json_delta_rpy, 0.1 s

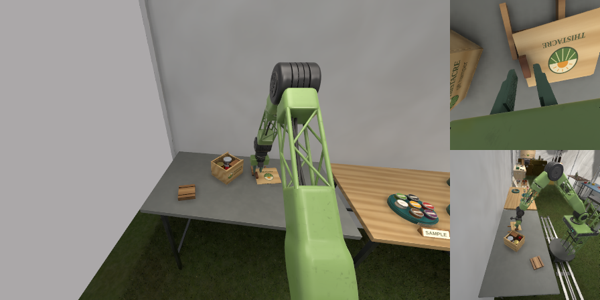R 886 29 55, 16 1 -99, 11 -99 1, 32. Base. Camera 29 200 775, 84 5 -54, 5 -100 0

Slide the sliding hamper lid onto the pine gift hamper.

{"arm": {"position": {"x": -0.2, "y": 1.0, "z": -5.8}}}
